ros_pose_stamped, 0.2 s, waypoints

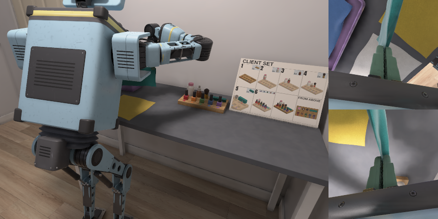R 400 -211 996, 0 0 -100, 99 16 0, 3. L 369 1 998, 0 -1 -100, -99 -16 0, 2. Base. Camera -720 -587 1314, 86 23 -45, 27 -96 1
right_pose: {position: {x: 0.4003, y: -0.2106, z: 0.9958}, orientation: {x: 0.648, y: 0.762, z: -0.001, w: 0.002}}
right_gripper: {position: 0.0026}
left_pose: {position: {x: 0.3694, y: 0.0010, z: 0.9977}, orientation: {x: 0.761, y: -0.649, z: 0.003, w: 0.001}}
left_gripper: {position: 0.0023}
base: {forward: 0.0000, left: 0.0000, turn_left: 0.000}

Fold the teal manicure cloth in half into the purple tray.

right_pose: {position: {x: 0.3997, y: -0.2107, z: 0.9951}, orientation: {x: 0.652, y: 0.758, z: 0.001, w: -0.001}}
right_gripper: {position: 0.0000}
left_pose: {position: {x: 0.3693, y: 0.0010, z: 0.9980}, orientation: {x: 0.759, y: -0.651, z: 0.003, w: -0.002}}
left_gripper: {position: 0.0000}
base: {forward: 0.0004, left: 0.0006, turn_left: 0.001}
